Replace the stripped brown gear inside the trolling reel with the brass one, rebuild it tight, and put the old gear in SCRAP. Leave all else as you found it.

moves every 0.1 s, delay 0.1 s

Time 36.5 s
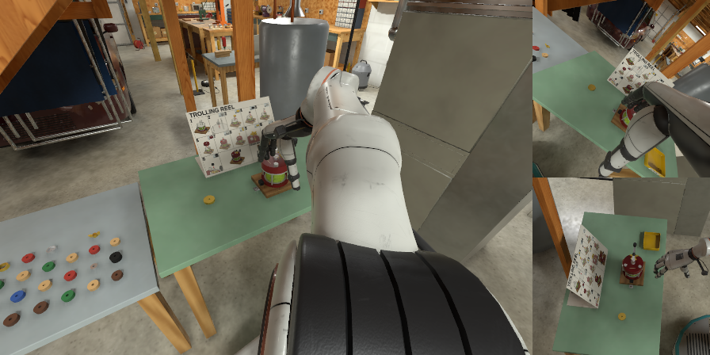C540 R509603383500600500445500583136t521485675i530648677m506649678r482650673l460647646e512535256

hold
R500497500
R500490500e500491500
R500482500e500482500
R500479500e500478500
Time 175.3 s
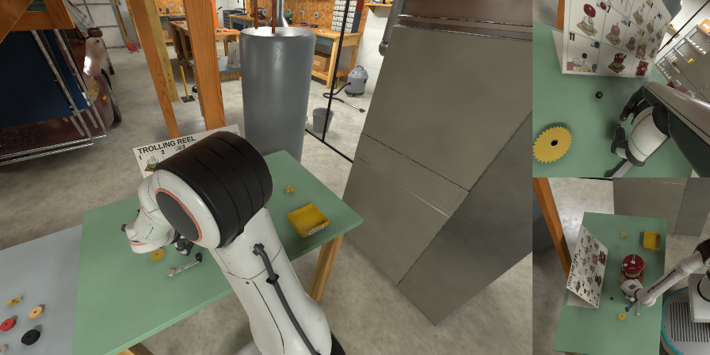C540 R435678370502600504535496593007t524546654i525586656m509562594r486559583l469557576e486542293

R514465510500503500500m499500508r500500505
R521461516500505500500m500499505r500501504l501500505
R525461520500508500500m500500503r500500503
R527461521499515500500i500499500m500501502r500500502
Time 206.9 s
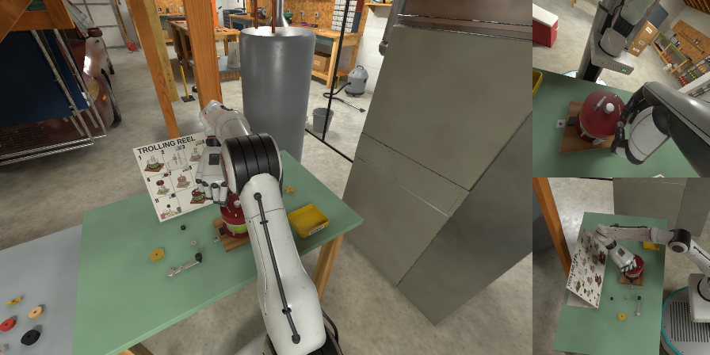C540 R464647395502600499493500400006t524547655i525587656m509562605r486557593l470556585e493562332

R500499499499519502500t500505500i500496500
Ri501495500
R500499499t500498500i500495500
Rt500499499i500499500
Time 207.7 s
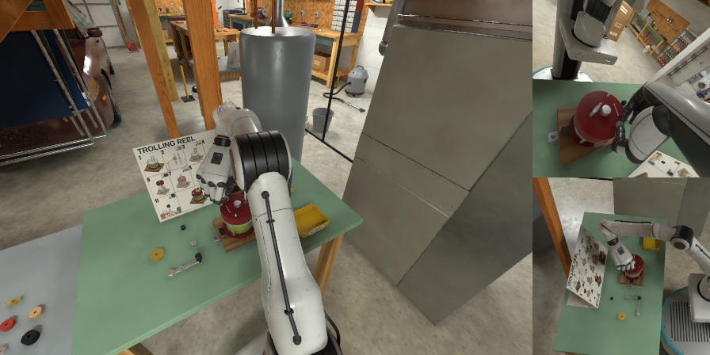C540 R463648395500600499475499403002t524549654i526583656m509562602r486558591l470556583e497560332

R501500497502461500500t500503499m500500496r500501497
R501500497502454499500t500504499l500501498
R501500497502449499500i500497499
R502500498501445499500
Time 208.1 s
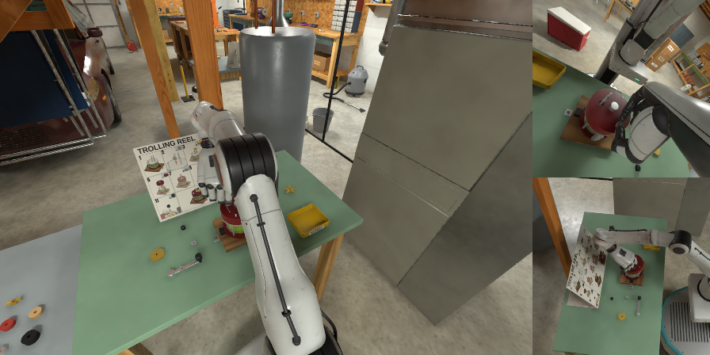C540 R464647394498600502536502407001t525549655i526582656m509562598r486558587l470557579e490561330

R502500498499443497500
R502500499499444496500
R502501499500443496500
R502501499500443496500
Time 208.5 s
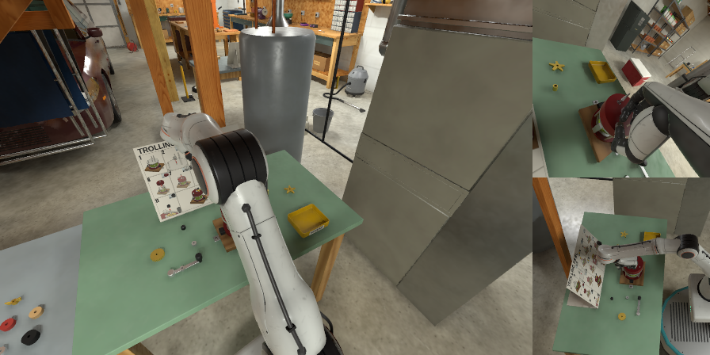C540 R464647394499600500594500467001t524549655i526582656m509562598r486558587l470557579e486554319

R504501503501443497500
R504503505499445499500
R503501502500447500500t502504499r499500499
R503501500501450500500t502505499m500501499l500500499
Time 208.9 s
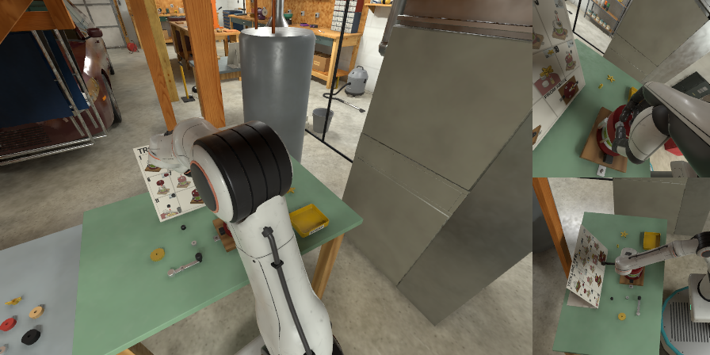C540 R464647395503600501588497547001t523549654i526582656m509562598r486558587l470557579e492542302

R503501500501454501500t502506498i500497498m500501498r500501498l500500498
R502502501501461501500t501507498m500501497r500501498l500501498
R502501500501473501500i501496498m500500497r500501497l501501498
R502501500501488500500i501495498m500500497l501501498
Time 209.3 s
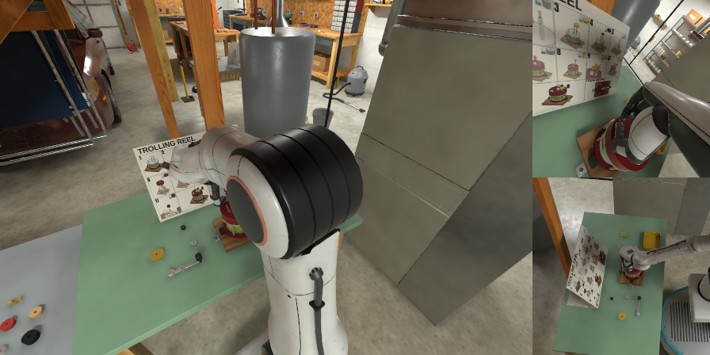C540 R464646395502600503541497591002t524549654i526582656m509563595r486559585l469558577e505536286

Rt501508497i501494498m500501497r500501497l501501498
Rl500501498
R502501500500500501500i501493497m500501498r499501497l500501498
hold
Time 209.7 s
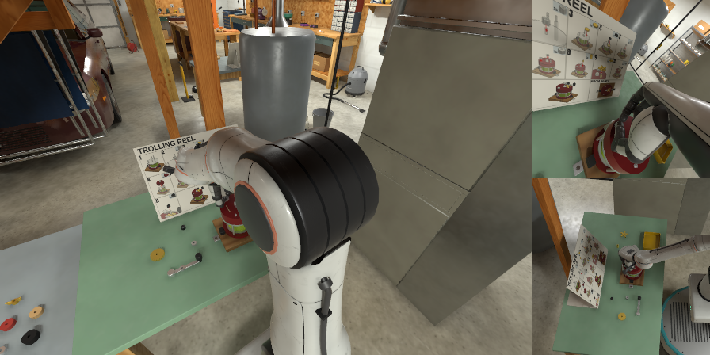C540 R464646395502600503536496593002t525550654i526582656m509564591r486560582l469559574e508535284

hold
Rt501507497i501495498m500500498r500501499l500500499
R501500500i501496498
R501499500t501506498
R501497500i500497499
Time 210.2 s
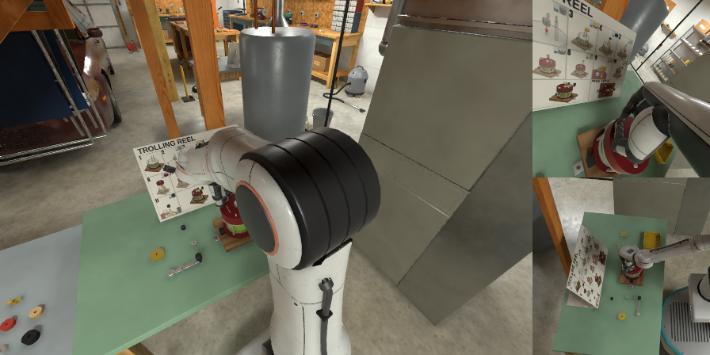C540 R464646395501600503536497593002t525550654i526582656m509564589r486561580l468559572e508535283

R501490500t500505498
R501481500
R501473501t500505498i501497498
R500471499i500498499m500500501
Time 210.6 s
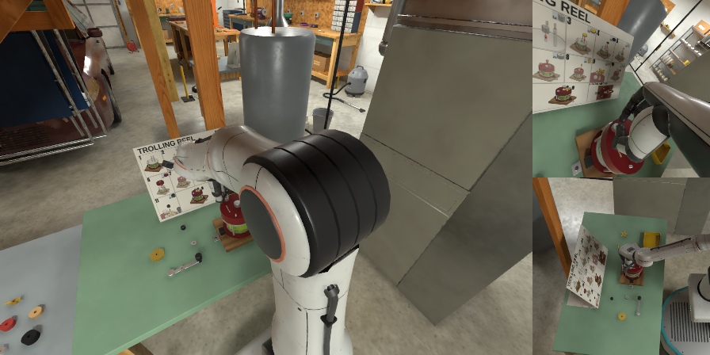C540 R464641395501600503536496593000t525554653i526579655m509564589r486561580l468559572e509535282

R494474496t500499502i500500502m499498517r500496514l502496512
R487483492t499502502i500498502
R478505488i500497501
R475519487t499504500i500495500
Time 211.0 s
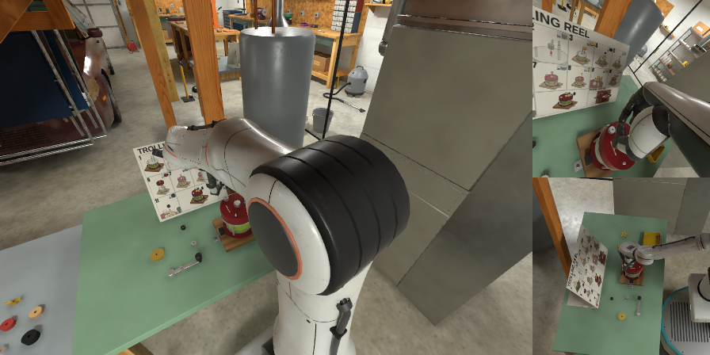C540 R460632393501600504536496593000t524555655i526578657m509561604r486557592l470555583e511534278

R486516492t500500499i500499499
R497504497t501503498i501497498m500500498r500501498l500500498
Rt501504498i501496498m500500495r500500496l501500496
Rr500500496l501501496
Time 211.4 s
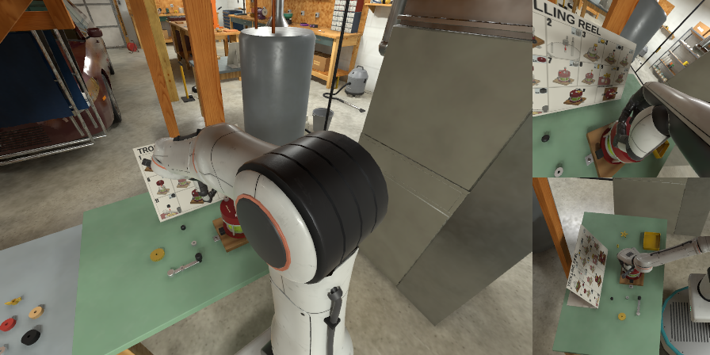C540 R455637390501600503536496593000t524557654i527576656m509562604r486557592l470555583e508535281

Rt500501500i500499500m500500497r500500497
R501494500t500499500i499500500
R500486500t500495500i499505500m500500502r500500501l500500502
R502482500500508500500t500490501i499510500m500500503r500500503
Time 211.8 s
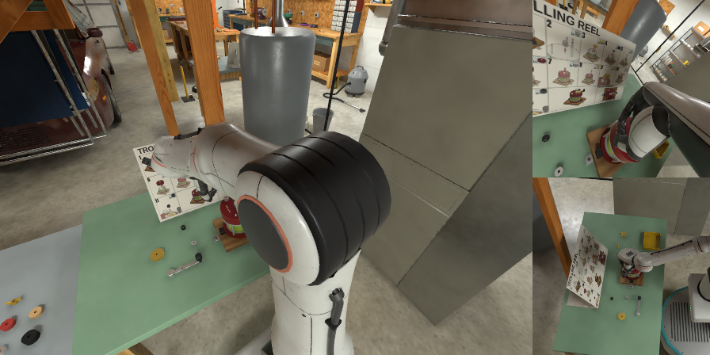C540 R455635390501600503536497593000t524557654i526576656m509562600r486557589l470556580e509535280

R504483501500521500500t500490500i499511500m500500503l500499503
R505488502499531500500t500494500m499500503r500500503l500500503
R506494503499537500500t500498500m500500503r500500503l500500502
R506498503499539500500r500500502
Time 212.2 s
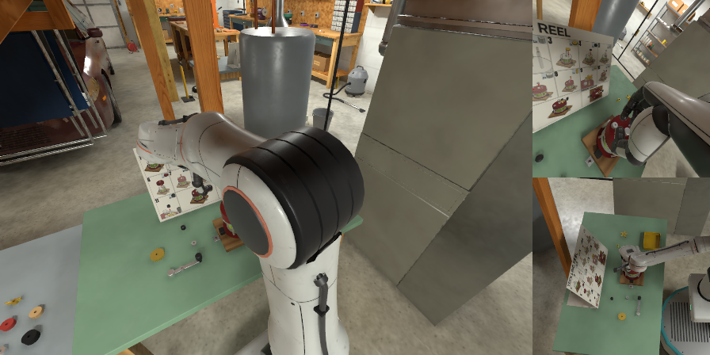C540 R457629391501600503566497575006t524547654i525587656m509561604r486557593l470556584e505535284

R506499503499539500500
R507500503499538500500
R507501503498538500500
R506501503498538500500
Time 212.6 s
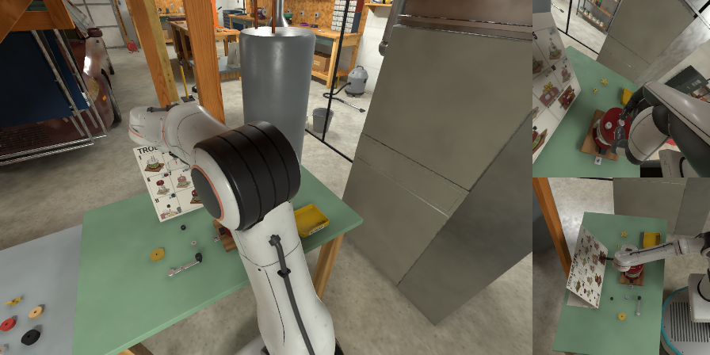C540 R460628392501600502597499525007t524546655i525588656m509561606r486557594l469556584e494540297

R506502503499538500500
R507504503499539500500
R507505503499539500500
R506510503500535501500
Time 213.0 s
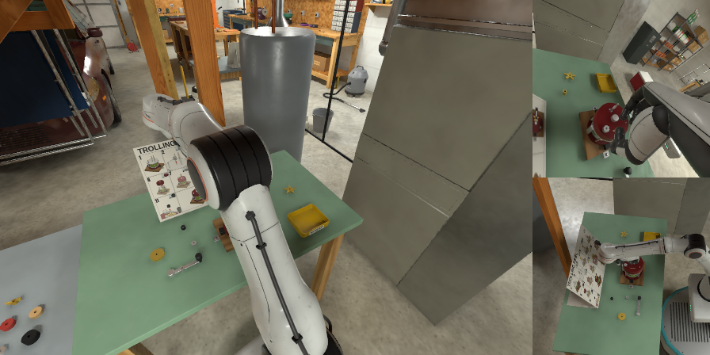C540 R462629393501600501595499467007t524546655i525588656m509561606r486557594l469556584e487549312

R506516503500530501500
R505523501499519500500
R502528500499508500500
R501527499500502501500
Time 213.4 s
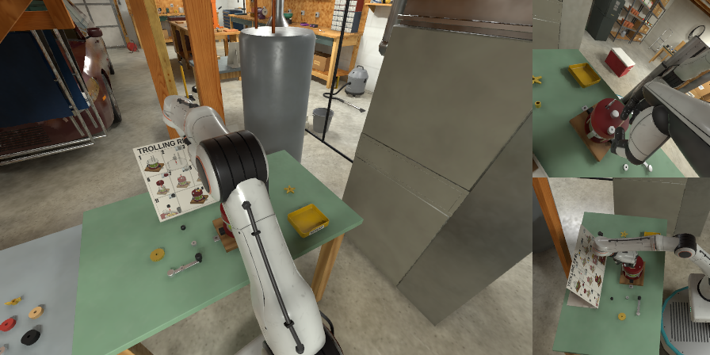C540 R464638394501600500576499435007t524546655i525588656m509561606r486557594l469556584e486556322

R501521499
R501512499
hold
R501500499
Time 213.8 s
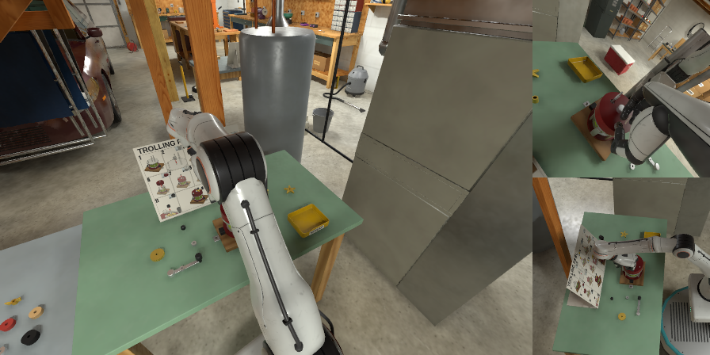C540 R464646394500600500575500434007t524546655i525588656m509561606r486557594l469556584e485557324

hold
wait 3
R502499500
hold
hold
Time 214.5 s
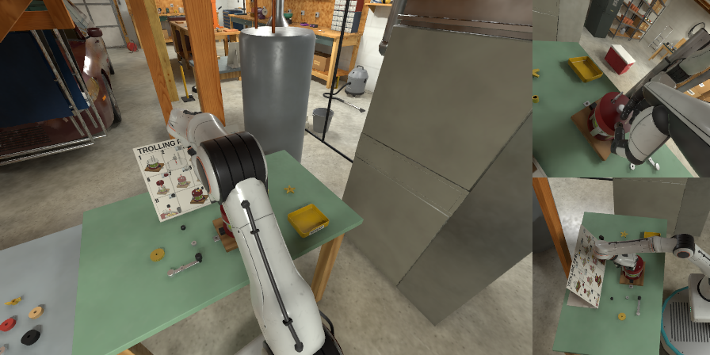C540 R464646394500600501575500434007t524546655i525588656m509561606r486557594l469556584e486557324

R500499499t500501500
Rt500505500i500495500
R500500499
Rt500499500i500495500
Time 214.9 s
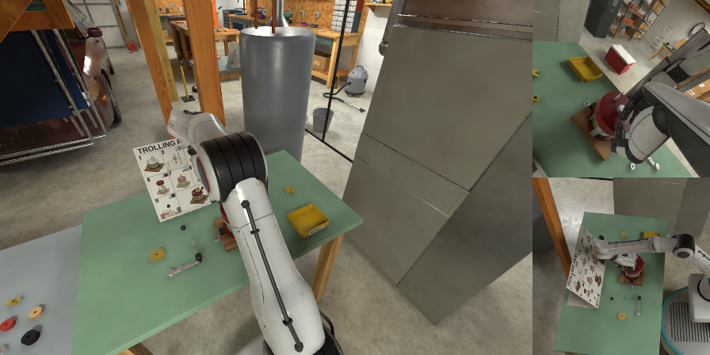C540 R464646394500600501575500434003t524548655i525585657m509561606r486557594l469556584e486557324

R500500499500502500500i500495500
R500500499500510500500i501495500
R500500500501520500500i501495500
R500500500500532500500t500503499i500498498m500500499r500500499
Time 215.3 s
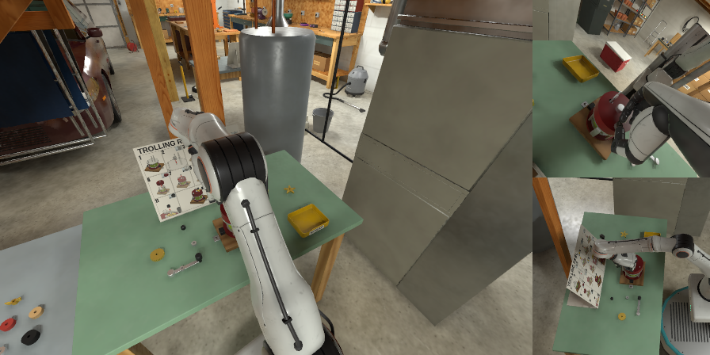C540 R464646394501600501568500426002t524547655i526581657m509561606r486557594l469556584e486558325

R500500500499538500500t501505498i501496497m500500496r500500497l501500498
R500500501499534501500t501506498i501495497m500500495r500500496l501501496
R500499501500523501500t501506498i501494497m500500495r500500496
R501499500500501501500t501507498i501493497m500500496r500500496l500500496
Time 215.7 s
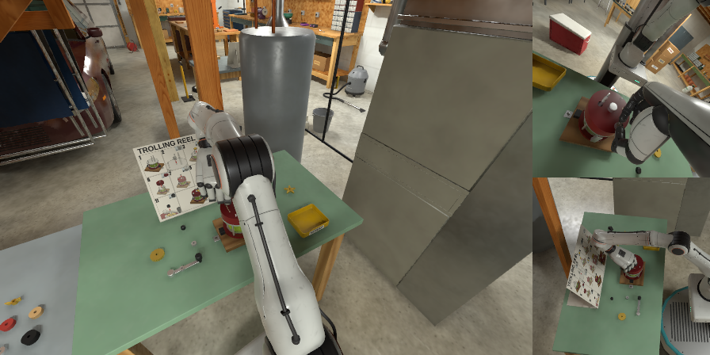C540 R463646394502600500524500403001t524549654i526581657m509562601r486557590l470556581e489562331

R501500499501478501500m500500496r500501496l500500497
R502500498501461501500t501508497i502492496m500500496r500501496l500501497
R502500499500452500500i501491496m500501497l500501497
R502500499499449499500t500509496m500501497r500501497
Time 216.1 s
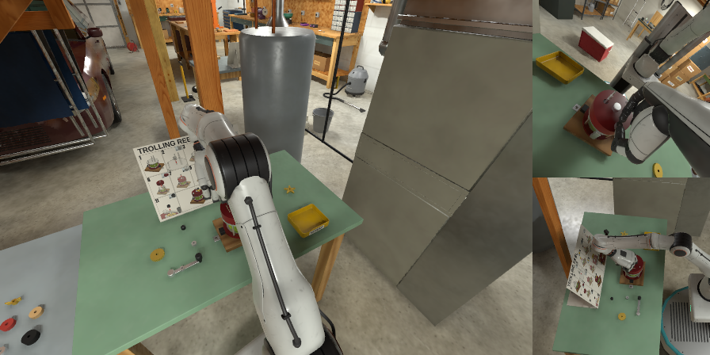C540 R464646394500600501559501419001t525549655i526581657m509562596r486558585l469557577e487560328

R502500499499449497500i502490495m500501497l500501498
R502500500500448496500t501510496r499502498
R501499500500448497500t501511495i502489494m500501498r499502498l501501498
R502499500500447497500
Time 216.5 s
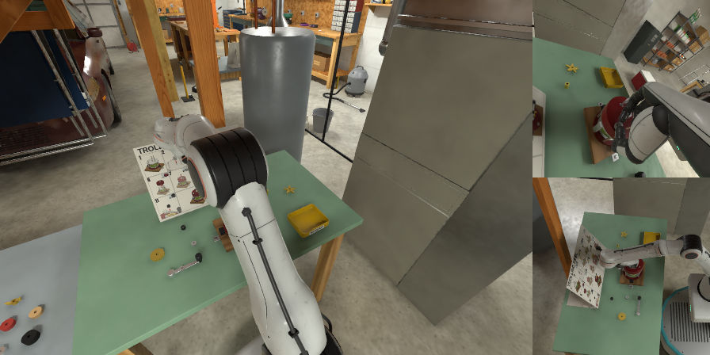C540 R464646394502600500599498485001t524549655i526581657m509563592r486559583l469559575e486551316

R502500500501449498500t501511495i502488493m500501498r500501498
R502500500501450499500
R502499500501451500500m500500498r500501498l500500499
R502500500501452500500
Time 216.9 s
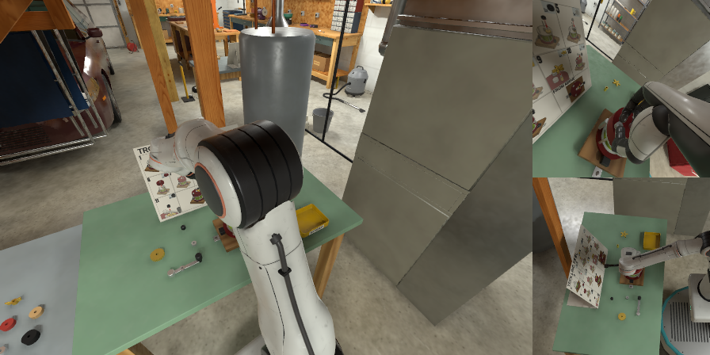C540 R464646395504600502581496559002t524549654i526581657m509564590r486560581l469559573e495540298

R502500500501455501500
R501500500501460501500
R501500500501467501500
R501499500501479501500
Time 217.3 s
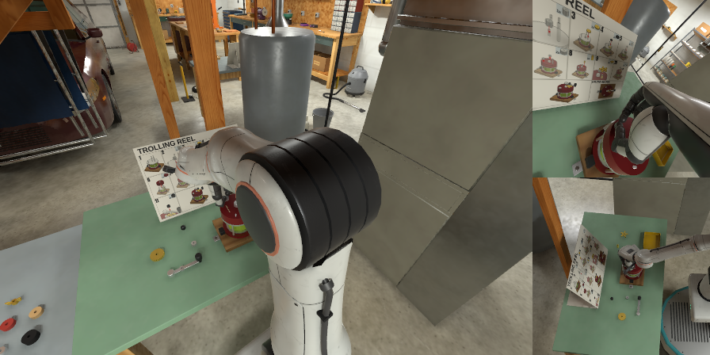C540 R464646395502600504528496596002t524549654i526581657m509564589r486561580l469559573e508535283

R501499499501492501500
hold
hold
Rt501510496i502489494
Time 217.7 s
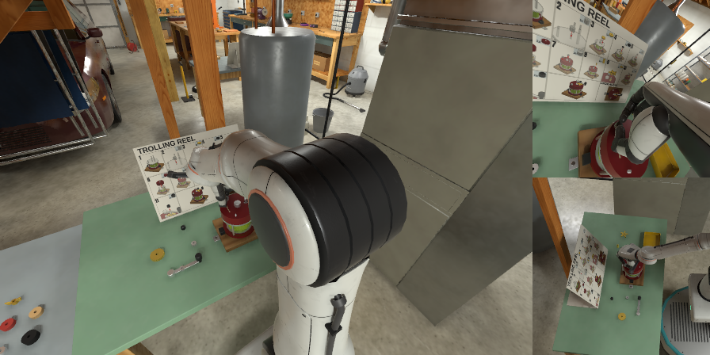C540 R464646395501600504515496599002t524549654i526581657m509564589r486561580l469559573e511534280

R501498500t501508496i502491495
R501497500t501507497i502492496
R501495499t501506497i501493496
R500490499t501506498i501494497
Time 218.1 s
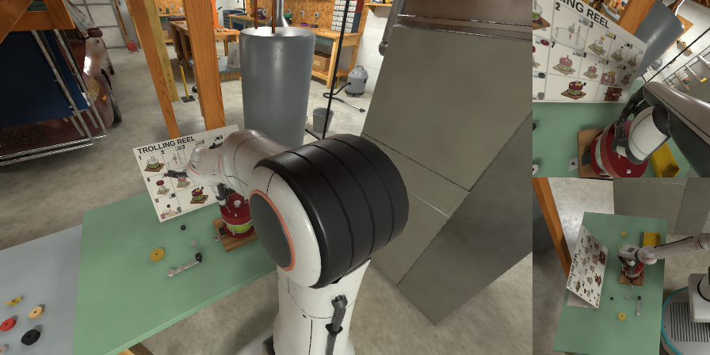C540 R464645395500600504516496599002t524549655i526581657m509564589r486561580l469559573e511534279

R500483500t501505498
R501475500t500505498
R500471499i501495497
R494474496
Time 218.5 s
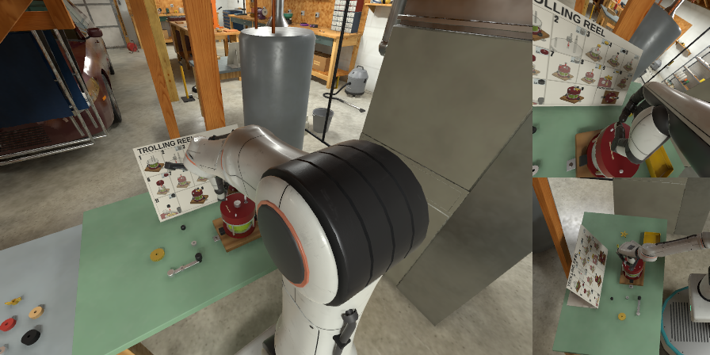C540 R464636395500600505516495599002t524549655i526581657m509564589r486561580l469559573e513534276

R487484492500502500500
R478504488500504500500t500504498m500500501
R470524484499504500500
R467535482499504500500i500495498r500500501l501500501
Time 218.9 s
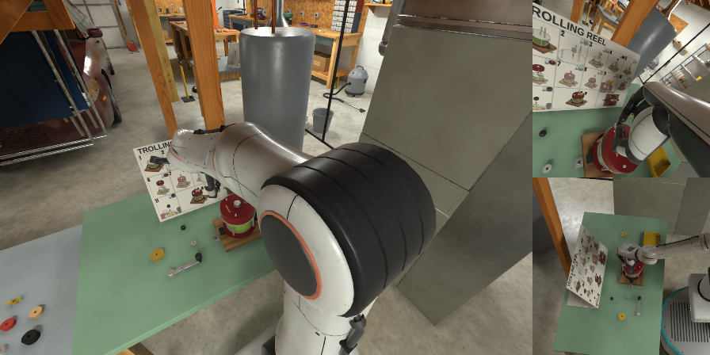C540 R457634391500600505520495598002t524549655i526581657m509564590r486561580l469559573e513534275

R467534482500504500500
R468533482500504500500
R468534482499504501500
R467534481499504501500
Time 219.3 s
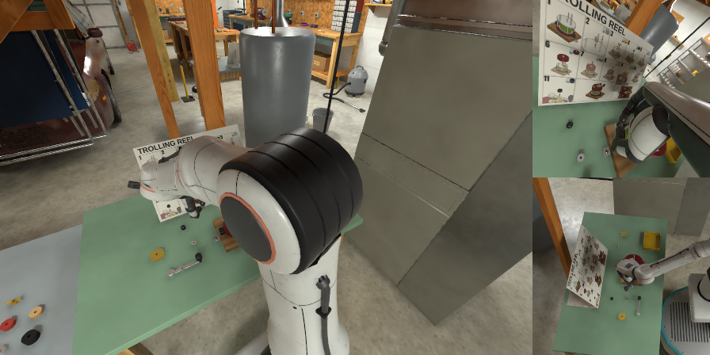C540 R442649383501600505526495596002t524549655i526581657m509564590r486561581l469559573e505535283

R467533481500504501500
R468533482500505500500
R469533483499504500500
R476532486499503501500
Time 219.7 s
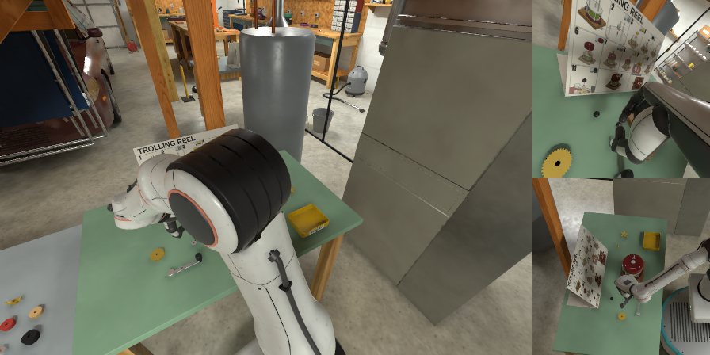C540 R427664375502600505533495594002t524549655i526581657m509564590r486561581l469559573e491539290

R484530490500502501500
R493524495
R498516498
R502509500
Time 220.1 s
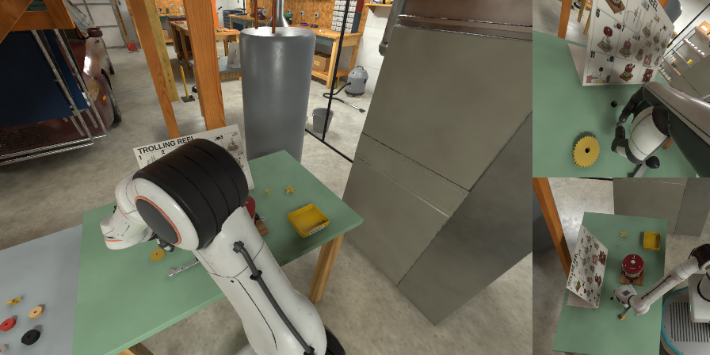C540 R421677371502600505536495593002t524549655i526581657m509564590r486561581l469559573e480545294

R502507500
hold
hold
hold
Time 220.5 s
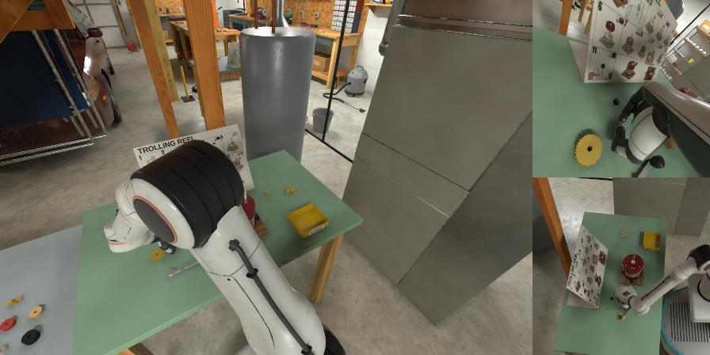C540 R421679371501600504536495593002t524549655i526581657m509564590r486561581l469559573e478546295

R501500500t500502499i500498499
Rt500501500i500499500
Rt500499500i500501500
Rt500498500i500502500
Rt500497500i500503500
R501497500t500496500i499505500m500500502r500499501l500499501
R501490500t500496500i499507499m500499507r500500504l500500504
R501482500t500499500i499505499m500498510r500498508l500499505
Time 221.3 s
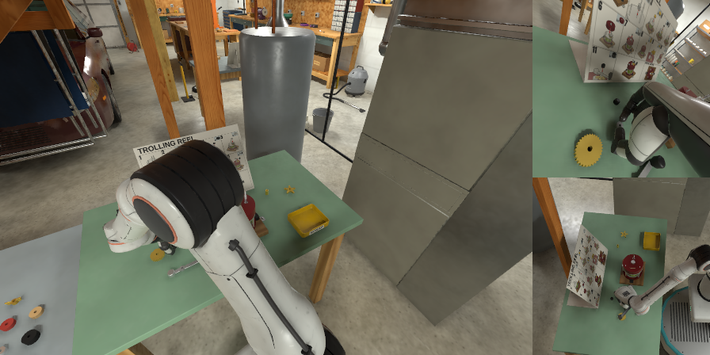C540 R421679371501600504536496593007t524546655i525584657m509564591r486560581l469559574e478546295

R501478500m500498510r500499506l500499505
R501481499m500500503
R501488499m499500503r500500503l500500502
Rm499500503l501500502
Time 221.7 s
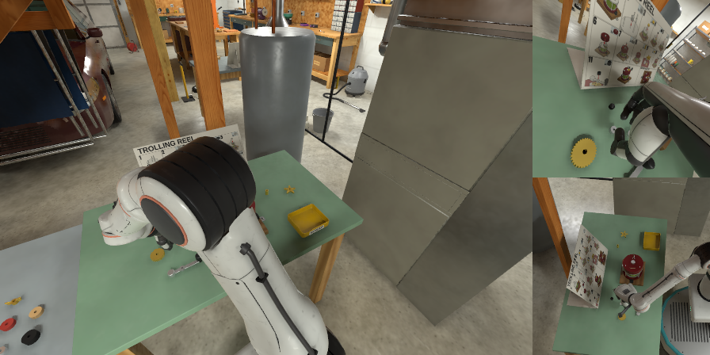C540 R421671372501600505536495593010t524544655i525589657m509562602r486559589l469557580e482543293

Rm500500503r500500503l501500502
Ri500499500m500501502r500499502l501500502
Rl500499502
Rt501496506i500504507m500500507
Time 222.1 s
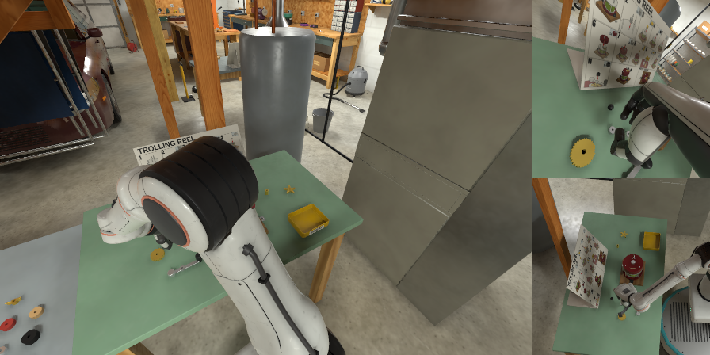C540 R421671371501600504536495593010t524544655i525589657m509562604r486558592l469557583e482543293

Rt500480518i498523519m499502528l501499501
Rt500461522i501543521m497531559r500500501l501499501
Rt499455514i508545511m499576562r500499501
Rt498462502i508531500m499574538
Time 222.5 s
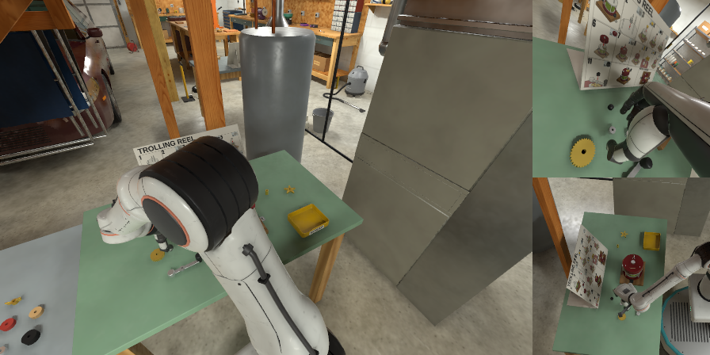C540 R421671371501600504536495593068t524513677i524627680m506579656r486558593l470556584e482543293

Rt498479497i507514497m503546511
Rm502521500
Rm502510499
R502498500t499504501i501499500m501498499
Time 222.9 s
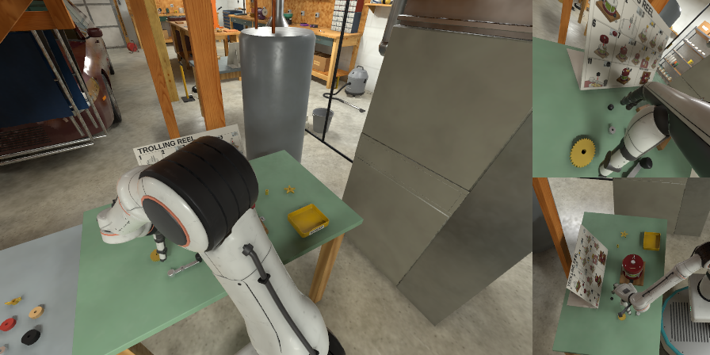C540 R421671371501600504536495593136t522485675i533646678m509646679r486557594l470555584e482543293

R506495502500499500500t500510501i501493500m500489499
R510491503500498500500t500512501i501491500m500488500
R513488503500497501500t500512500i500493499m500488500
R514488503499497501500t499511500i500492499m500488500
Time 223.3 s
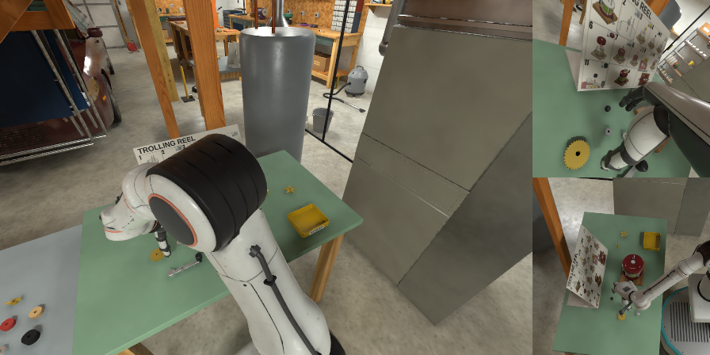C540 R424668372501600504533496594118t522496677i534636679m509636678r486557594l470555584e485542292

R515488504499497500500t499512500i500490499m500488500
R515487504500497500500t500512500i500489500m500488500
R514487504500496500500t500511500i500488500m500488500
R514488504500497500500t500510500i500487500m500488500
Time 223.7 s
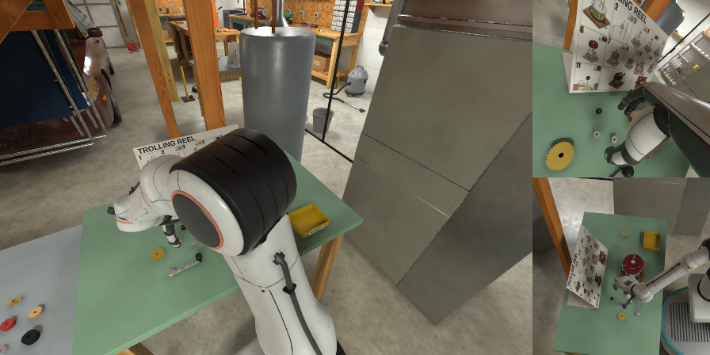C540 R429663374500600504528496596089t521511677i534623678m509620678r486557594l470555584e492539289

R514488504500497500500t500510500i500488500m500488500
R514487504500497500500t500510500i500488500m500488500
R514488503500497500500t500509500i500488500m500488500
R514487504500497500500t500509500i500488500m500489500
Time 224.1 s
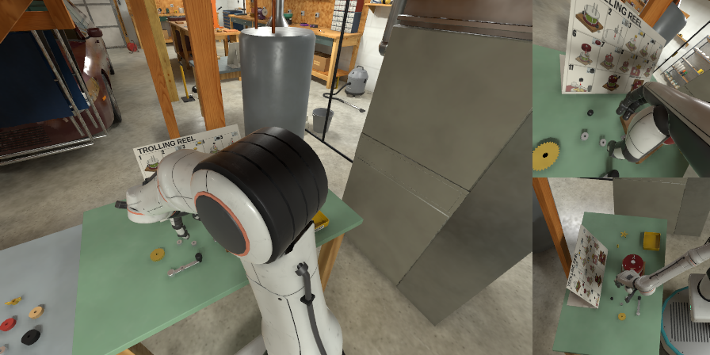C540 R435658376500600503523497597059t521524677i534606678m509604678r486557594l470555584e498537286

R514487504500497500500t500510500i500490500m500495500
R514488504500496500500t500510500i500495500m500496500
R514488504500496500500t500501500
R514487504499497500500t501504499i500496499m500496499r500501497l500501497
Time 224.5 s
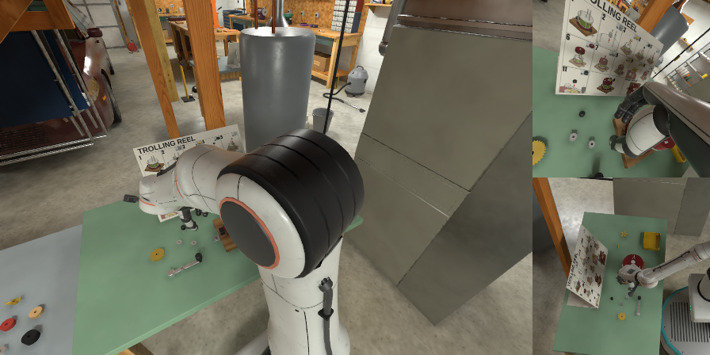C540 R441652378499600503518497598038t521536677i534595678m509595678r486557594l470555584e505535282

R514488503499497499500t500503500i500499500m500499500r499500500l501500500
R514488504500497500500t500504500i500499500m500499500r499500500
R514488504500497500500t500501500i500501500m500501500r500500502l500499502
R514487504500497500500m500501500l500500501
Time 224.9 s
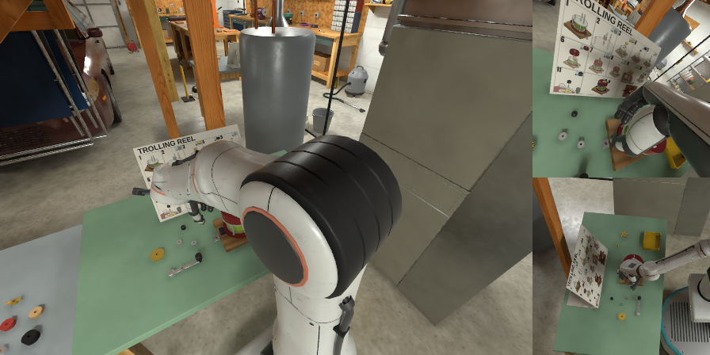C540 R447647380499600502513498599033t521539677i534594678m509593678r485557593l470555584e510534278

R513487504500497500500
R514488504500497500500
R514488504500497500500
R514488504500496500500
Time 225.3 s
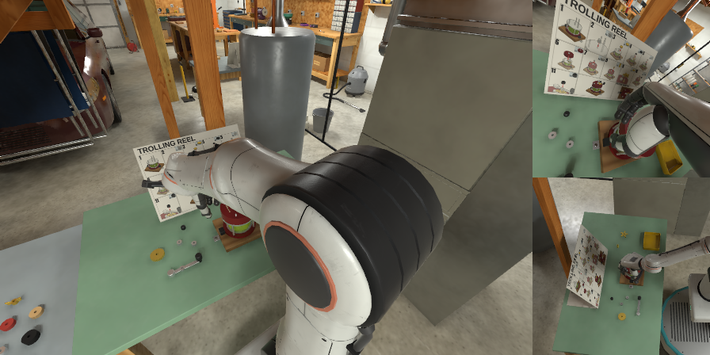C540 R453642382499600502508498600034t521538676i534594678m509594678r486557594l470555585e514534274

R514487504500496500500
R514488503499497500500
R513488504500497500500
R513488504500497499500
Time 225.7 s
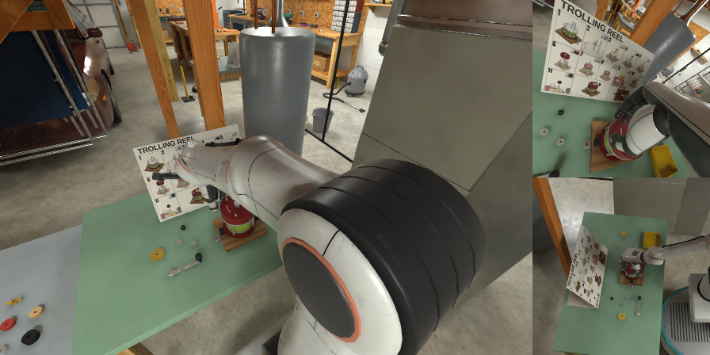C540 R459637383499600501502499600034t521538676i534594678m509594678r486557594l470555585e517534269

R514487504500497499500
R514487504500497500500
R513488504500497500500
R513488504499497500500
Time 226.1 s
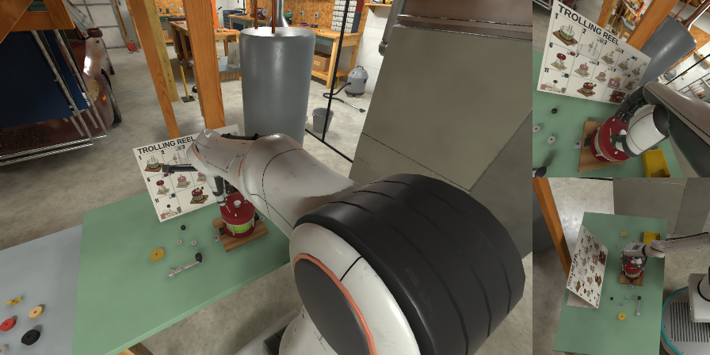C540 R464631385499600501497499600034t521538676i534594678m509594678r486557594l470555585e519534266

R514488504499497500500
R514488504500497500500
R513491504500497500500
R512495504500497500500
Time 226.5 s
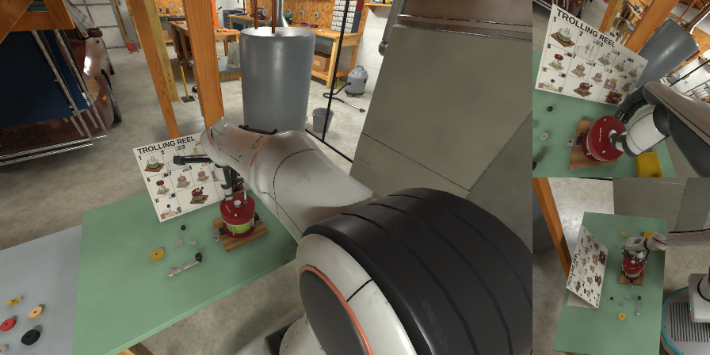C540 R470626387499600501492499600034t521538676i534594678m509594678r486557594l470555585e519534263

R509506503500498500500
R506516501500498500500
R504526500
R502530500
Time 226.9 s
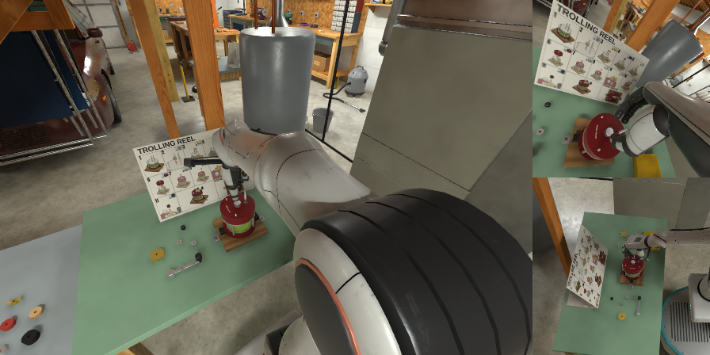C540 R474630388499600500489500599034t521538676i534594678m509594678r486557594l470555585e519534263

R500526500
R500518500
R501512499
R501508499
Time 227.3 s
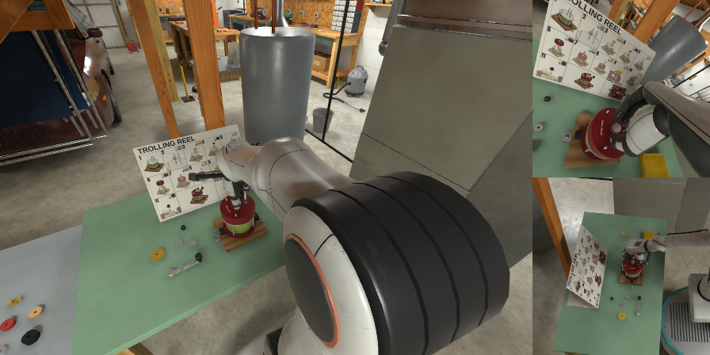C540 R474641388499600500489500599034t521538676i534594678m509594678r486557594l470555585e517534267

R500503500
hold
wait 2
R501500499t500504500i500496500m500495500
R501501500500500499500
